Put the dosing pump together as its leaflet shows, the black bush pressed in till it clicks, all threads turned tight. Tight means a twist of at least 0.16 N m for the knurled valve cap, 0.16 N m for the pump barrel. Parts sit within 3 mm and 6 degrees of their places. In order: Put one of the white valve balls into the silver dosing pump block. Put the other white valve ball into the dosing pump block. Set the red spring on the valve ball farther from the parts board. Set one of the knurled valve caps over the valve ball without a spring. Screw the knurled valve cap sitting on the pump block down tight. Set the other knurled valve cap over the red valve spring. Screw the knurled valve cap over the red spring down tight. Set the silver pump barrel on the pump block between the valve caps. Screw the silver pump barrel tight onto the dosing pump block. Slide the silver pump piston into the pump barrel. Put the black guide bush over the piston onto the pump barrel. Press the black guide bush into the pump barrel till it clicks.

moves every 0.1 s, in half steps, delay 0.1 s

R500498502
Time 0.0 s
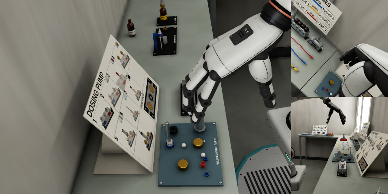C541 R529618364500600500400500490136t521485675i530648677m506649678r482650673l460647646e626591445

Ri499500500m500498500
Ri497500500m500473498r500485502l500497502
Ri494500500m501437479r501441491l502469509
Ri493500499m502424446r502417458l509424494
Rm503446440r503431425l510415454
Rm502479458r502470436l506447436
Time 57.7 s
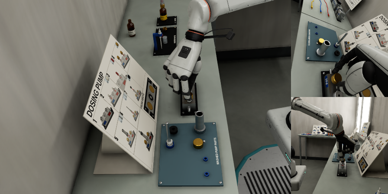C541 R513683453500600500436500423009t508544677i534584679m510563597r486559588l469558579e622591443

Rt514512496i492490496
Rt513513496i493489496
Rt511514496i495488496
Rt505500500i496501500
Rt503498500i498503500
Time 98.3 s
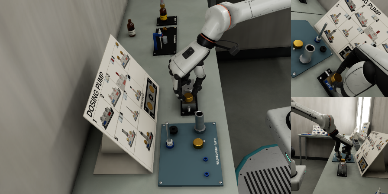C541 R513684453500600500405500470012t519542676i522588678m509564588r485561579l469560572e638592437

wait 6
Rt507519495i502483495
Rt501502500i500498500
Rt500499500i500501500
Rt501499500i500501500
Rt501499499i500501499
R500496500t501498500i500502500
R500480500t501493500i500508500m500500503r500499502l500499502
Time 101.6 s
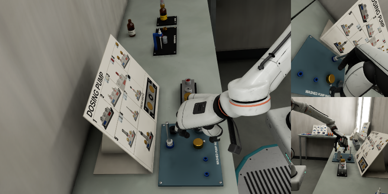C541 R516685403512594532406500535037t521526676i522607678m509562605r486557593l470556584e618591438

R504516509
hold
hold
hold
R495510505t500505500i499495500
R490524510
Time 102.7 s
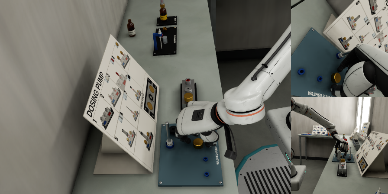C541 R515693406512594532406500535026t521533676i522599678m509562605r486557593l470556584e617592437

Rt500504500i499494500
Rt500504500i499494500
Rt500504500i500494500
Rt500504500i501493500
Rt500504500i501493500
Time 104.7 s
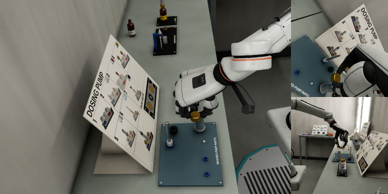C541 R514667415502594534400500504014t522540676i522588678m509564590r486560580l469559573e633592448

R505458599500466502500
R507470598500468500500
R506484593502470500500
R504492585502472502500
R504498581502474502500
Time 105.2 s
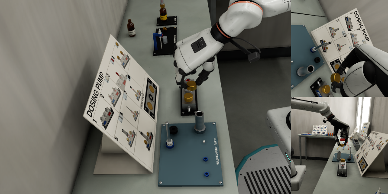C541 R515658440491594533404500473014t522540676i522588678m509564590r486561580l469560572e653596447

R505504578502476502500
R505510578502476500500
R505516577502476500500
R503526577502474500500
R503534577502474500500
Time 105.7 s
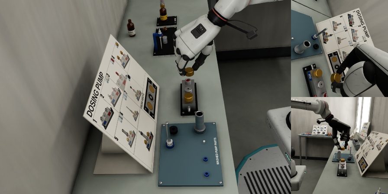C541 R516662463482594529414500449014t522540676i522588678m509564590r486561580l469560572e651596433

R502548571502472500500
R504564560502470500500
R502562540502476498500
R502550522502484498500
R501528506502492500500
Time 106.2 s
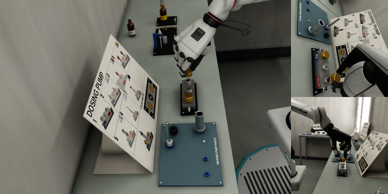C541 R516676477477594525427500431014t522540676i522588678m509564590r486561580l469560572e637593433

R502512500
hold
hold
hold
hold
R500500500500498500500
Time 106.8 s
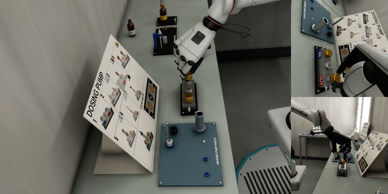C541 R516678477476594525428500430014t522540676i522588678m509564590r486561580l469560572e637593434

hold
hold
hold
R500500498
R500504500
R500508500
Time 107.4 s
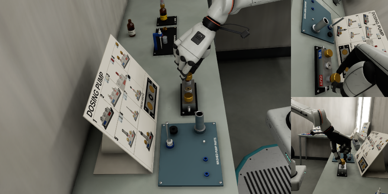C541 R516679477476594525429500430014t522540676i522588678m509564590r486561580l469560572e637592434

R500510500
R500512500
R500510500
R500510500
R500510500
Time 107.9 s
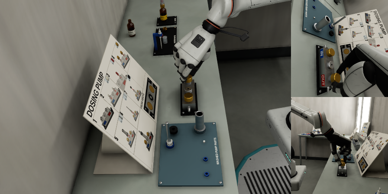C541 R516682477476594525429500430014t522540676i522588678m509564590r486561580l469560572e636592434

R500510500
R502510500
R502508500
R500498500
hold
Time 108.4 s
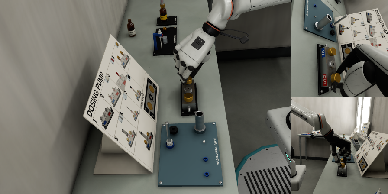C541 R516683477476594525429500430014t521540676i522588678m509564590r486561580l469560572e636592435

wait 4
R502498498t501513497i502488497
Rt500505499i501495499
Rt500499500i500501500
Rt500499500
Rt500499500i499502500
R500500500498500498500t501498500i500502500
R499500504490500492500t501496500i500505500m500500501r500500501l500500501
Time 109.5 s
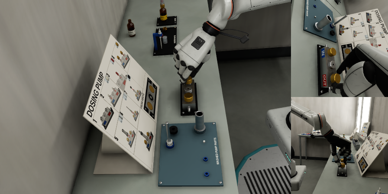C541 R516683476476594525429500430018t521538677i521591678m509564590r486561580l469560572e636592434

R495500507482500483500t501494500i500507500m500499507r500500504l500500504
R493500507477500478500t500497500m500499506r500499506l501497507
R495500507477500478500t500501500m500499510r500496509l502495506
R496500509477500478500m500499507r500497507l501497506
R495500507480500480500m500500507r500500503l501499505
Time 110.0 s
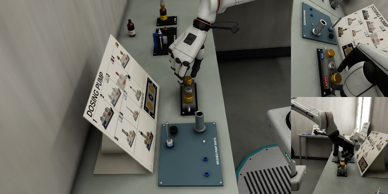C541 R516683477494600506429500429024t522534677i522598678m509562600r486557589l470555580e621591444

R497500505487500486500r500500503l501500503
Rt499500500m499500503r500500503l500500502
hold
Rr500499502
Rt500503500i500496500
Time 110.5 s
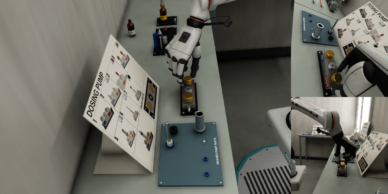C541 R516684477500600500429500430024t521535677i522598678m509561605r486557594l469555584e617592447

Rt500505500i500493500
Rt500505500m500501501
Rt500504500i500493499
Rt500499500i500493500
Rt500499500i500497500
Rt500505499i500495499m500500499r500500499
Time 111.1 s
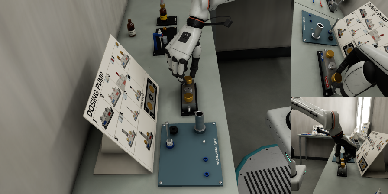C541 R515683477500600500429500430016t521538677i522590679m509562606r486557594l469555584e617592447

Rt501510498i501491497m500500495r500500496l501501497
Rt501514497i502488496l501501496
Ri502488496m500500495r500500496
Rt501513497i502487496m500500496r500500496l501501496
Rm500500496r500500496
Rm500500496r500501496l501501497
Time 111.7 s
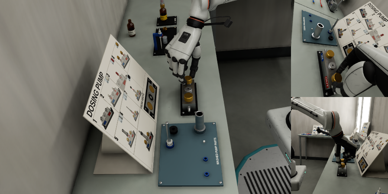C541 R515684477500600500429500429014t522541676i522589678m509563599r486557588l470557579e617592447

Rm500500496r499501496l500501497
Rm500500496r499501496l500501497
Rm500500496r499501496l500501497
Rt501513497m500500496l500501497
Rm500501496r500502498
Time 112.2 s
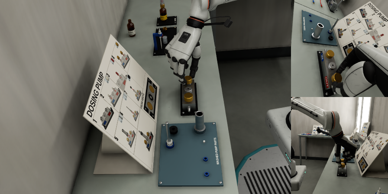C541 R515684477500600500429500429014t522541676i522589678m509563593r486558582l470558574e617592447

hold
hold
Rr499502499
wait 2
Rt501506498i501494498m500500502r500499502l500500501
Rt500496500i500504500m500500503r501498503l500499502
Rt498495500i502504500m500499504r500498504l501499503
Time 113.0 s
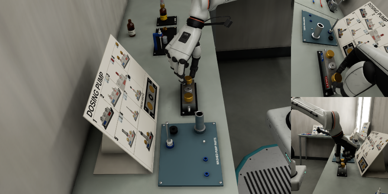C541 R516684477500600500429500429015t522540676i522590678m509564590r486560581l469559573e617592447

Rt491498500i509502500m500499504r500499503l501499503
Rt483504500i515497500r500500503l501500503
Rt481509500i517492500m500500503
Rt488510500i511490500r500500502l501500502
Rt499510500i503490499
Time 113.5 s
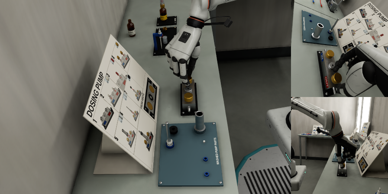C541 R516683477500600500429500429008t501544677i542585678m509563596r486559586l469558577e617592447

Rt507512499i495488497m500500501r500500502
Rt510513499i492487497m500500501
Rt512508500i494491498l500500501
Ri494492497m500500501
Rt513507499i493492496m500500501
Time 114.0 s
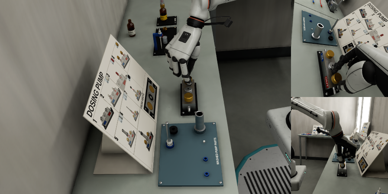C541 R516683477500600500429500429003t504548677i539581679m509563597r486559588l469558579e617592447

Rt514508498i492492496r500499501
Rt515509497i491492496
Rt515510496i491491495m500500501
Rt515512496i492489495
Rt513514496i494488496
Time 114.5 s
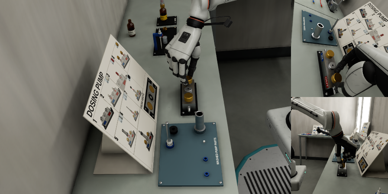C541 R515684477500600500429500429012t515542677i528588678m509563598r486558589l469558579e617592447

Rt510514496
Rt504499500i497501500
Rt502496500i499504500
Rt501495500i499504500
Rt495497500i505503500
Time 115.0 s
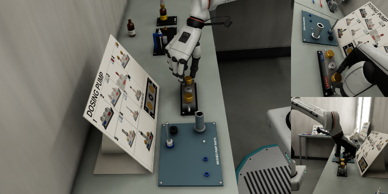C541 R515684477500600500429500429017t523538677i521591678m509563599r486558589l469558579e617592447

Rt485501500i513499500
Rt480507500i519493500
Rt482511500i516490500
Rt493511499i507491499l501500501
Rt504512499i498489498
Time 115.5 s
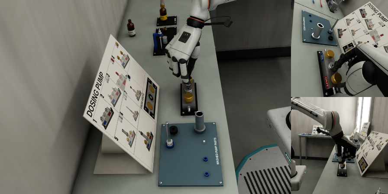C541 R516684477500600500429500429006t500546677i543583678m509563599r486558589l469558579e617592447

Rt511513498i493487496
Rt512508500
Ri494492497
Rt512507499i493492497
Rt513508498i492493496
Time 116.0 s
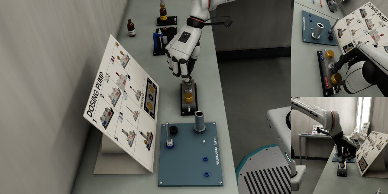C541 R516683477500600500429500429003t504548677i539581678m509563599r486558589l470558580e617592447

Rt515508497i492492496
Rt516510497i492491496
Rt515511497i491490496
Rt514513496i492489496
Rt512514496
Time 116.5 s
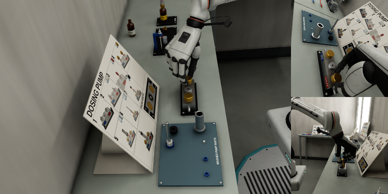C541 R515684477500600500429500429013t516541677i526588678m509563599r486558589l470558580e617592447

Rt506500499i497501500
Rt503497500i499503500
Rt502495500i499505500
R502500500t497497500i502503500
Rt489499500i510500500
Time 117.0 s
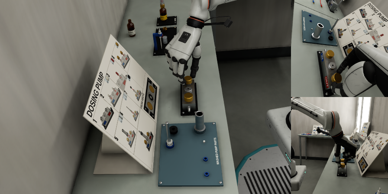C541 R516684477500600500429500429019t523537677i522592678m509563599r486558589l470558580e617592447

Rt481505500i517495500
Rt481510500i518491500
Rt488511499i510490499
Rt499512499i501490498
Rt508513499i494488497
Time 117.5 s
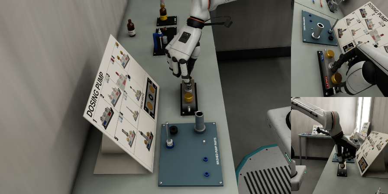C541 R516684477500600500429500429005t500547676i542583678m509563599r486558589l470558580e617592447

Rt511513499i493488497
Rt512508500i494492498
Rt513507499i494492497
Rt514507498i493492496
Rt514508498i492492496
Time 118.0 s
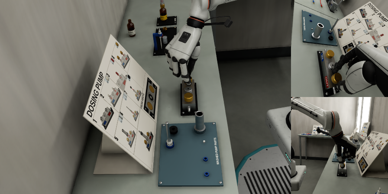C541 R516684477500600500429500429004t505547677i538582678m509563599r486558589l470558580e617592447

Rt515509497i492492495
Rt515511497i492491496
Rt515512496i493489496
Rt513513496i494488496
Rt511514496
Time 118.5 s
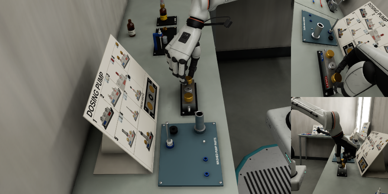C541 R515684477500600500429500429013t519541677i524588678m509563599r486558589l470558580e617592447

Rt504498500i497502500
Rt502496500i498505500
Rt500495500i500504500
Rt493498500i507502500
Rt484503500i515498500
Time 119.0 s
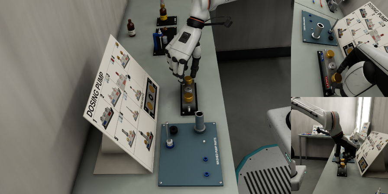C541 R516684477500600500429500429020t521536677i524593678m509563599r486558589l470558580e617592447

Rt480508500i519492500
Rt484511500i514490500
Rt495511499i505491499
Rt505512499i496489498
Rt511513498i493487496
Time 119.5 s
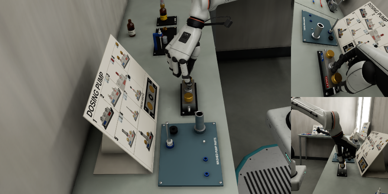C541 R516684477500600500429500429002t501548677i542581678m509563599r486558589l470558580e617592447

Rt512508500i494491497
Rt512507500i494492497
Rt513507499i493492497
Rt513507498i492492496
Rt515508497i492492496
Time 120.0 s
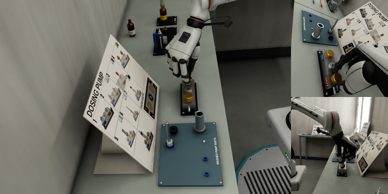C541 R516684477500600500429500429005t506546677i537582678m509563599r486558589l470558580e617592447

Rt515510497i491491496
Rt516512497i492490496
Rt514513496i493488495
Rt512514496i496487496
Rt506500500i497501500
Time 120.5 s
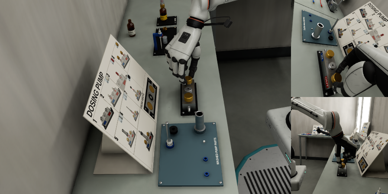C541 R515684477500600500429500429014t521541677i522589678m509563599r486558589l470558580e617592447

Rt503497500i499504500
Rt501495500i499504500
Rt496497499i503503499
Rt487500500i511499500
Rt480506500i518494500
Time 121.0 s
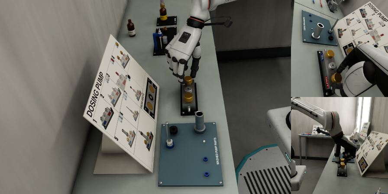C541 R516684477500600500429500429020t518536677i526593678m509563599r486558589l470558580e617592447

Rt481510500i517490500
Rt490511499i509491499
Rt502512499i500490498
Rt510513499i494487497
Rt511512499i493488497
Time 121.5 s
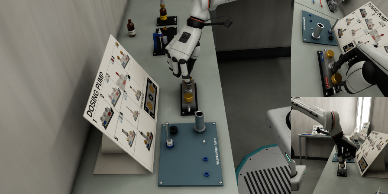C541 R516684477500600500429500429000t502549676i541579677m509563599r486558589l470558580e617592447

Rt512507500i494492498
Rt512507499i493492497
Rt514507498i493493496
Rt515508498i492492496
Rt516509497i492492495
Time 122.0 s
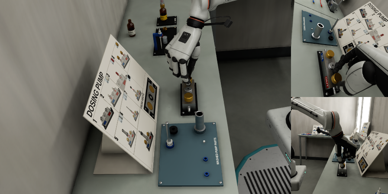C541 R516684477500600500429500429006t507545677i536583678m509563599r486558589l470558580e617592447

Rt515511497i491490496
Rt515512496i492489496
Rt513514496
hold
Rt503498500i498502500
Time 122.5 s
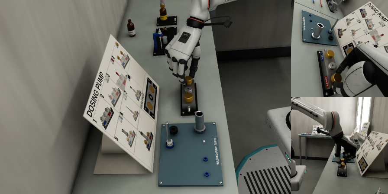C541 R515684477500600500429500429014t522541677i523589678m509563599r486558589l470558580e617592447

Rt501495500i498505500
Rt498496500i500504500
Rt491498500i508501500
Rt483504500i516496500
Rt480509500i519491500
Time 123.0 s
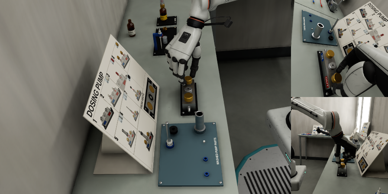C541 R516684477500600500429500429019t513537677i531592679m509563599r486558589l470558580e617592447

Rt486511499i512490499
Rt497511499i503491499
Rt507512499i495488497
Rt511513499i493487496
Rt512508500i494491497
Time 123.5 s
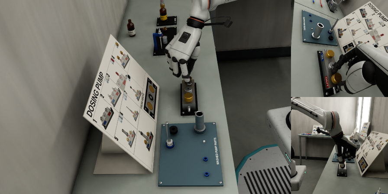C541 R516684477500600500429500430001t502549676i540580678m509563599r486558589l470558580e617592447

Ri494492497
Rt513507499i493492497
Rt514508498i492492496
Rt515508497i491492496
Rt516510497i491491496
